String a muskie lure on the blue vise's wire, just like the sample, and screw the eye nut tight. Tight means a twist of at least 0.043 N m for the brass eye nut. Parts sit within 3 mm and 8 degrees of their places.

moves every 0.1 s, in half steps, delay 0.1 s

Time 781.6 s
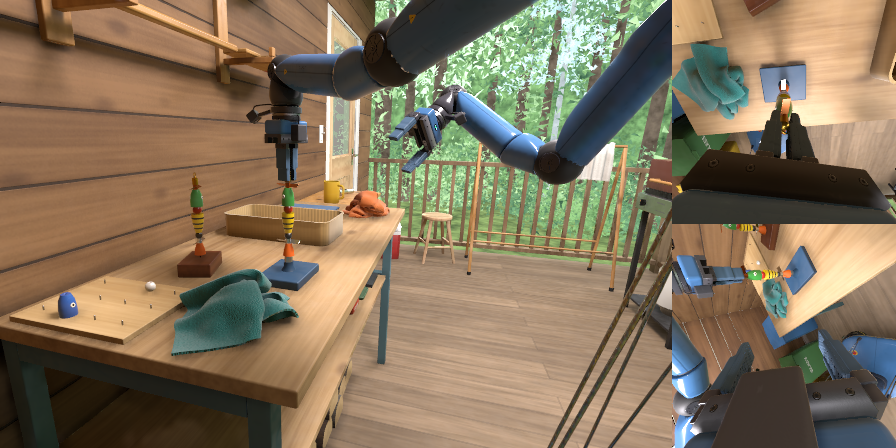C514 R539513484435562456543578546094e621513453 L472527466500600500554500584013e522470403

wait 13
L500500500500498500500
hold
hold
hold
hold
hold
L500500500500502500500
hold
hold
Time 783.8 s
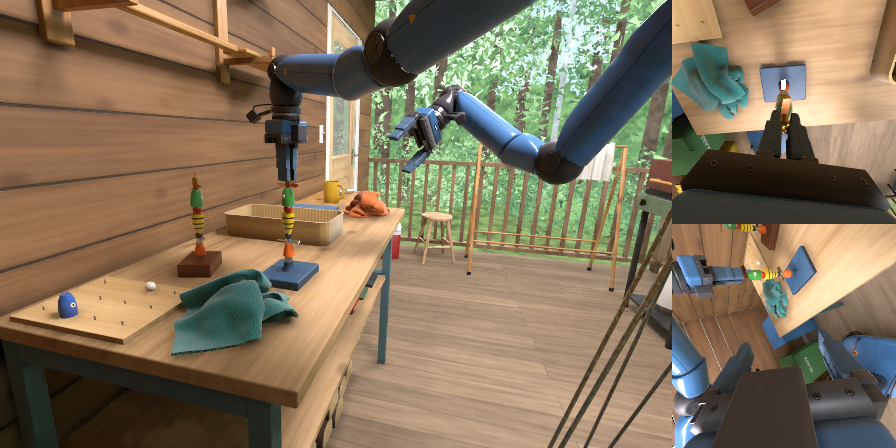C514 R539513484435562456543578546094e621513453 L472527466500600500554500584013e522470403

hold
hold
hold
hold
hold
hold
L500500500500498500500
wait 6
L500500500500502500500
hold
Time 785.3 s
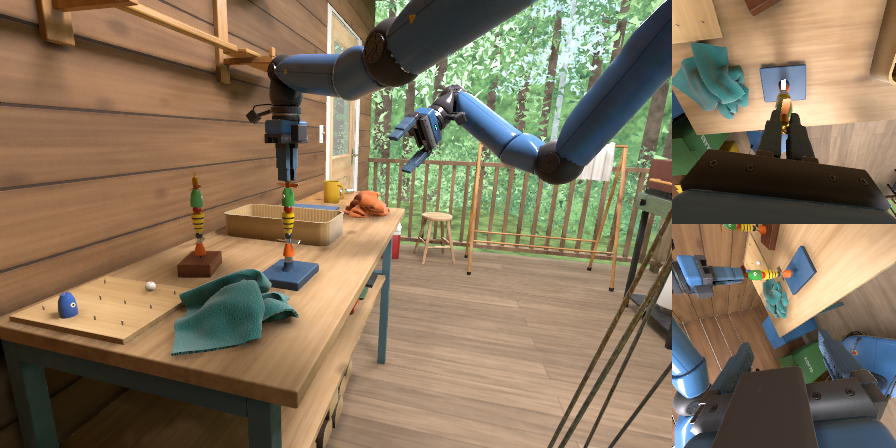C514 R539513484435562456543578546094e621513453 L472527466500600500553500584013e522470403

hold
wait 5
L500500500500498500500
hold
hold
hold
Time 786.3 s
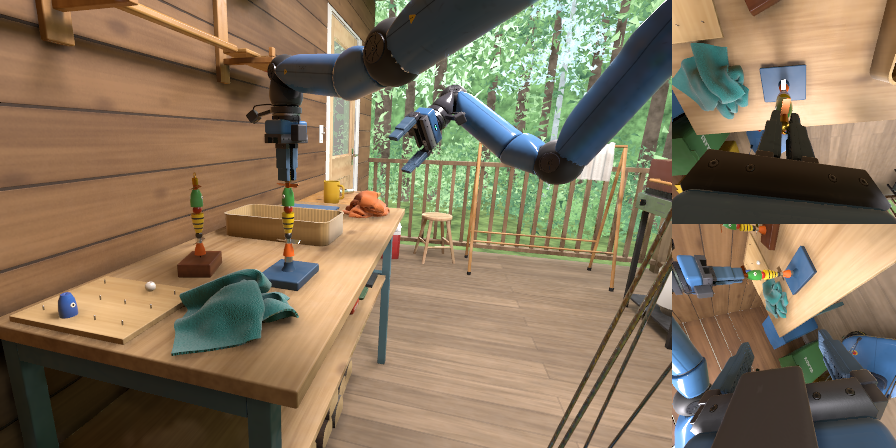C514 R539513484435562456543578546094e621513453 L472527466500600500554500584013e522470403

hold
hold
hold
hold
hold
hold
L500500500500502500500
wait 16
L500500500500498500500
hold
hold
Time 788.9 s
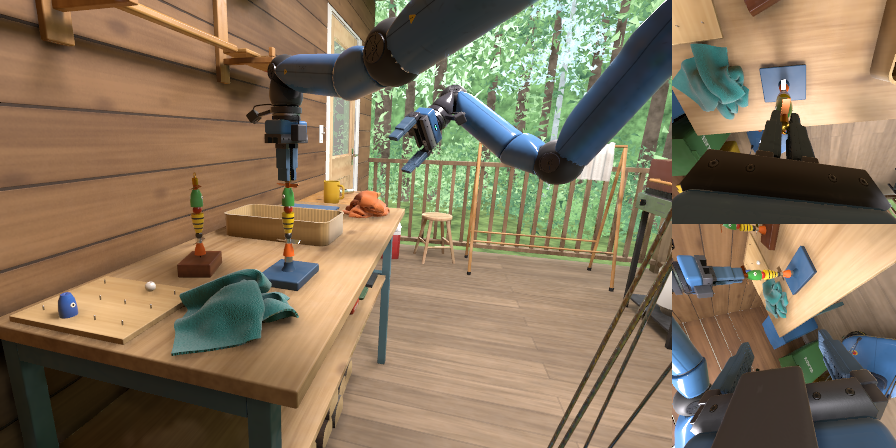C514 R539513484435562456543578546094e621513453 L472527466500600500554500584013e522470403

hold
hold
L500500500500502500500
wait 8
L500500500500498500500
hold
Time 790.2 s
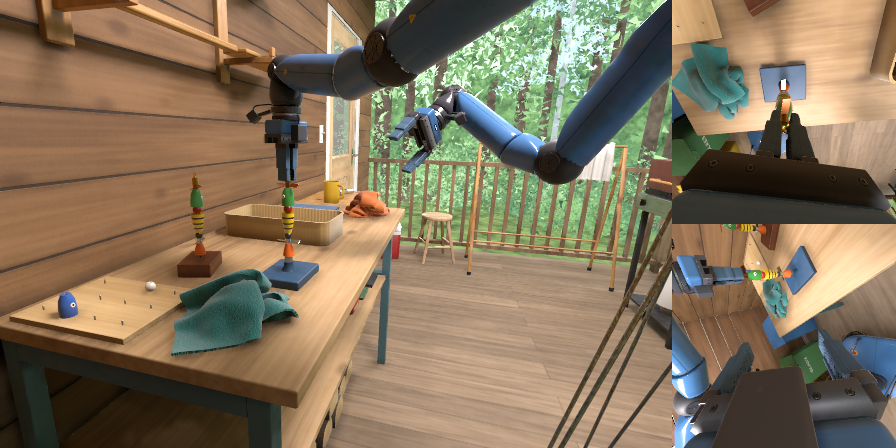C514 R539513484435562456543578546094e621513453 L472527466500600500554500584013e522470403

hold
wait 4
L500500500500502500500
hold
hold
hold
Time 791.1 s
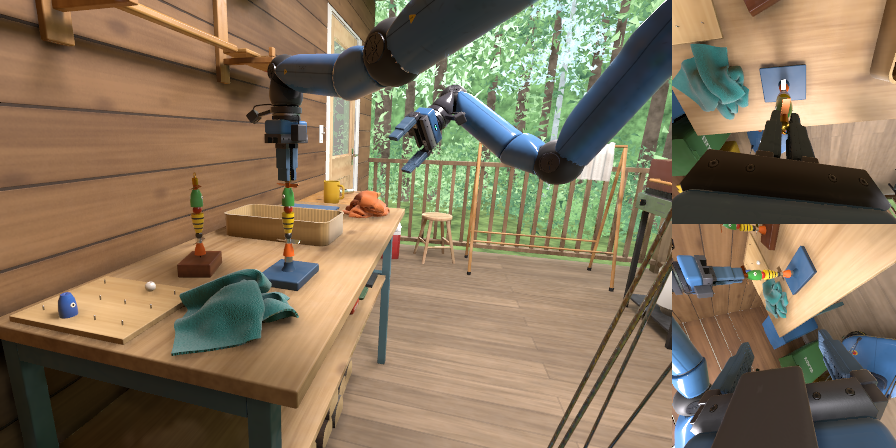C514 R539513484435562456543578546094e621513453 L472527466500600500554500584013e522470403

hold
hold
hold
hold
L500500500500498500500
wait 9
L500500500500502500500
hold
hold
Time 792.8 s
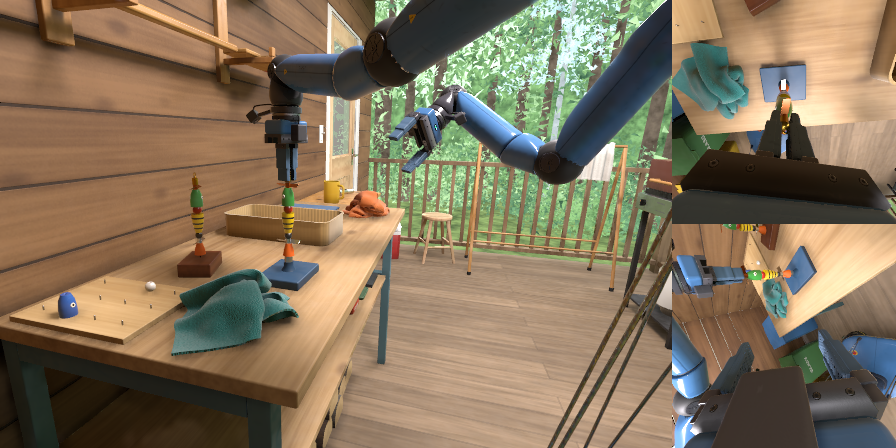C514 R539513484435562456543578546094e621513453 L472527466500600500554500584013e522470403

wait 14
L500500500500498500500
hold
hold
hold
hold
L500500500500502500500
hold
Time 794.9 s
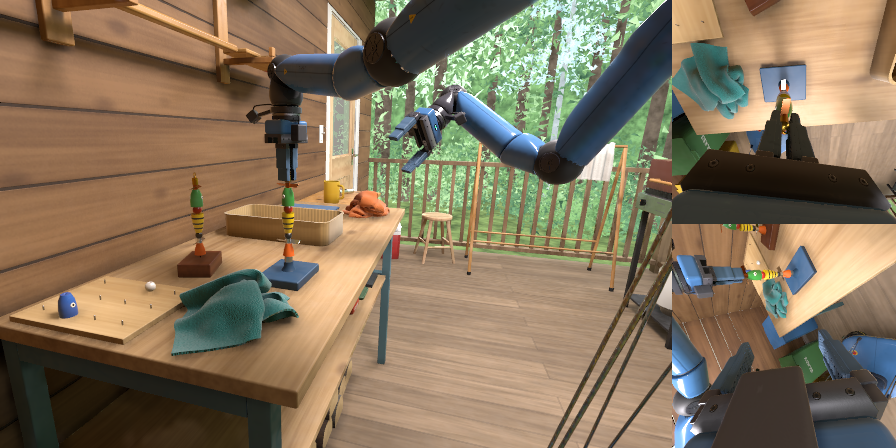C514 R539513484435562456543578546094e621513453 L472527466500600500554500584013e522470403

hold
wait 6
L500500500500498500500
hold
hold
hold
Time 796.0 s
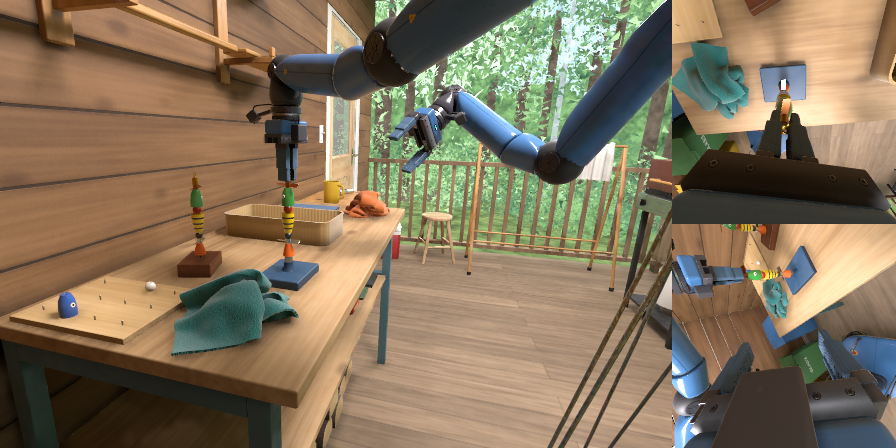C514 R539513484435562456543578546094e621513453 L472527466500600500554500584013e522470403

hold
hold
hold
L500500500500502500500
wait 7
L500500500500498500500
hold
hold
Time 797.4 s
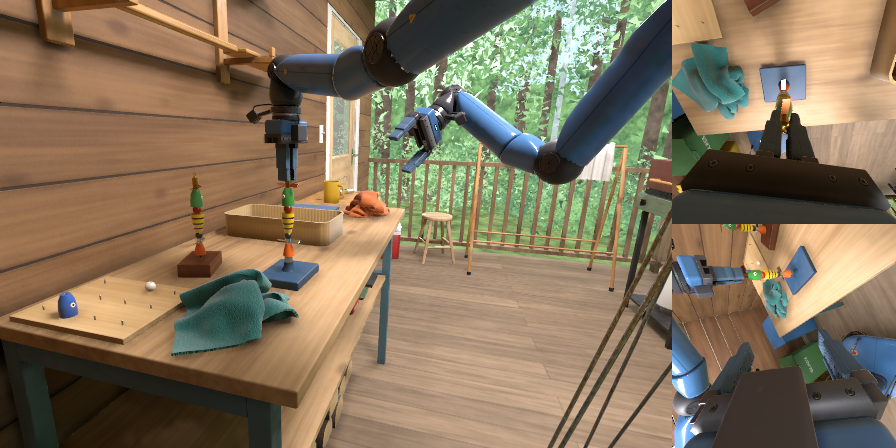C514 R539513484435562456543578546094e621513453 L472527466500600500554500584013e522470403

hold
hold
hold
hold
hold
L500500500500502500500
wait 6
L500500500500498500500
hold
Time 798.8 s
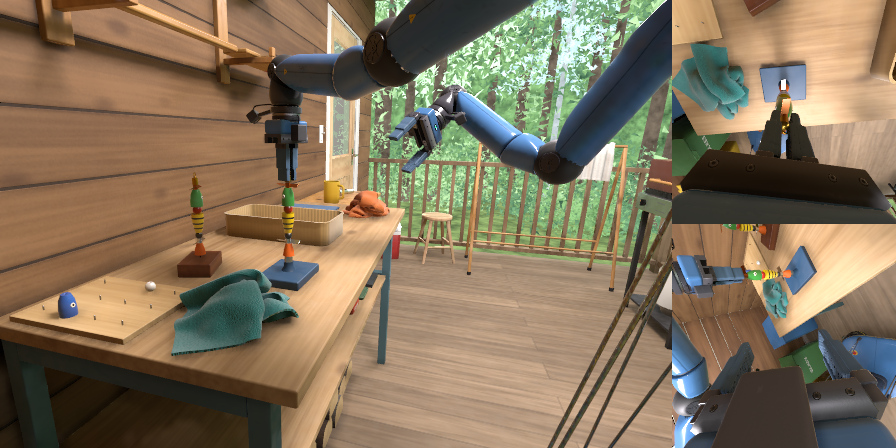C514 R539513484435562456543578546094e621513453 L472527466500600500554500584013e522469403

hold
hold
hold
L500500500500502500500
hold
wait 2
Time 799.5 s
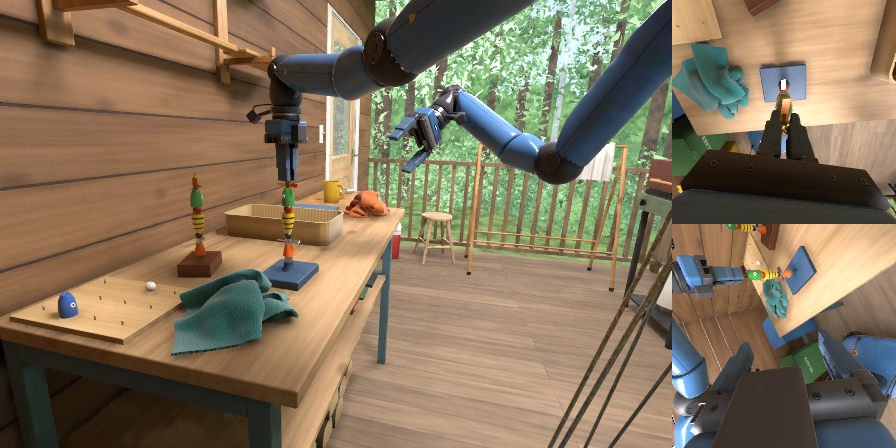C514 R539513484435562456543578546094e621513453 L472527466500600500554500584013e522469403

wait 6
L500500500500498500500
hold
hold
hold
hold
L500500500500502500500
hold
hold
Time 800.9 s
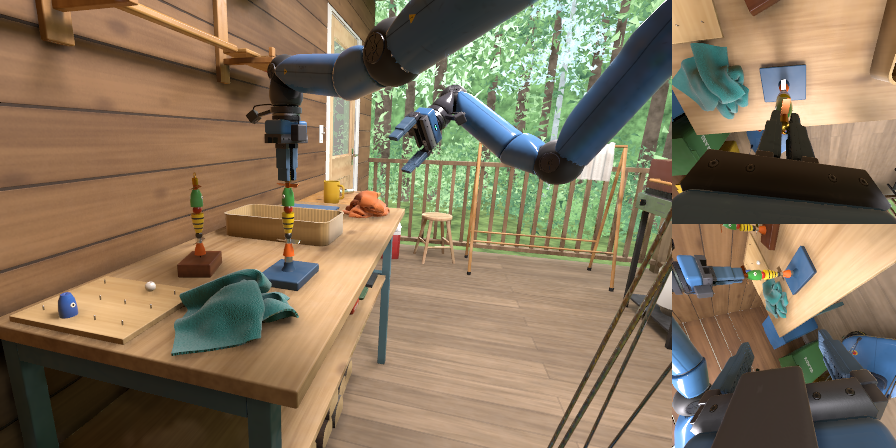C514 R539513484435562456543578546094e621513453 L472527466500600500554500584013e522469403

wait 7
L500500500500498500500
hold
hold
hold
hold
hold
L500500500500502500500
hold
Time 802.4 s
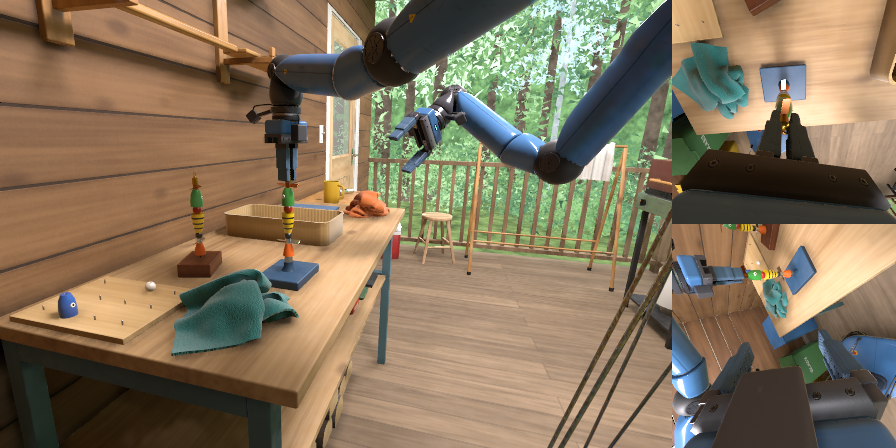C514 R539513484435562456543578546094e621513453 L472527466500600500554500584013e522469403

hold
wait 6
L500500500500498500500
hold
hold
hold
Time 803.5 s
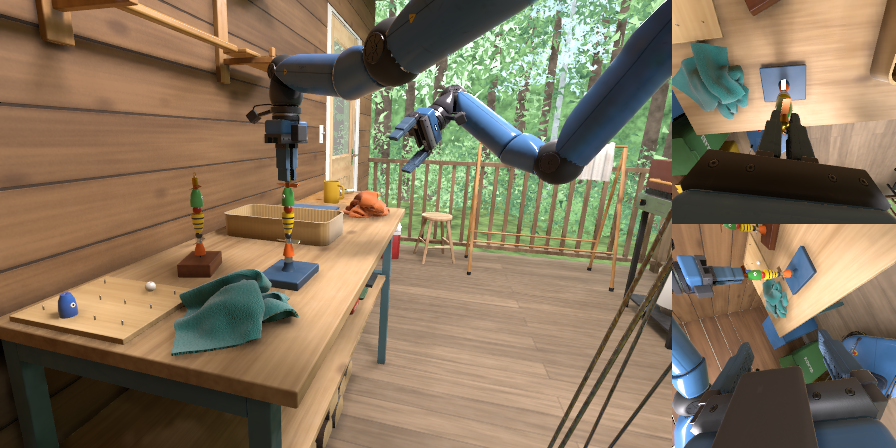C514 R539513484435562456543578546094e621513453 L472527466500600500554500584013e522469403

hold
hold
hold
L500500500500502500500
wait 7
L500500500500498500500
hold
hold
